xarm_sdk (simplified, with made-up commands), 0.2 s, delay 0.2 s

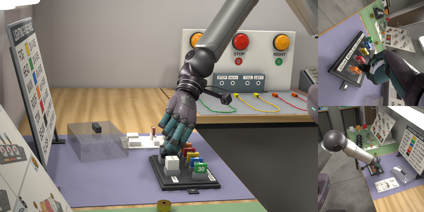R 525 340 898, 48 16 -86, -28 96 2, 20, tips 13 29 123, 23 64 124, 6 65 124, -10 42 56, -22 42 51. Camera 406 1306 1231, 14 -96 -23, -99 -15 3
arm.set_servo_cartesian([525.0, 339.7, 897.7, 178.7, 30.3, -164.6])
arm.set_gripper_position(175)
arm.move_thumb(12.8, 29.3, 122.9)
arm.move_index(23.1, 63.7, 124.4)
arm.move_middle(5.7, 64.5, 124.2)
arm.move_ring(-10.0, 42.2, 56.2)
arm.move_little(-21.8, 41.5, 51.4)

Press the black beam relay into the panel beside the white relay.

arm.set_servo_cartesian([525.3, 340.3, 899.6, 180.3, 30.0, -162.4])
arm.set_gripper_position(41)
arm.move_thumb(19.0, 61.7, 109.0)
arm.move_index(21.6, 47.6, 118.3)
arm.move_middle(5.3, 47.6, 117.3)
arm.move_ring(-10.5, 41.8, 56.7)
arm.move_little(-21.2, 40.7, 52.1)
